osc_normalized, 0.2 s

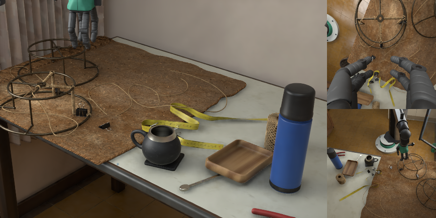R 476 927 249, 0 0 -100, 25 97 0, 41, tips 18 -29 147, 18 28 146, -18 28 146, -18 -28 146. Camera 537 -470 735, 11 89 -45, 99 -11 3

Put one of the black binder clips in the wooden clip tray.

[0.001, 0.000, -0.047, 0.000, 0.000, 0.000, 0.35, 0.000, 0.000, 0.000, 0.000, 0.000, 0.000, 0.000, 0.000, 0.000, 0.000, 0.000, 0.000]
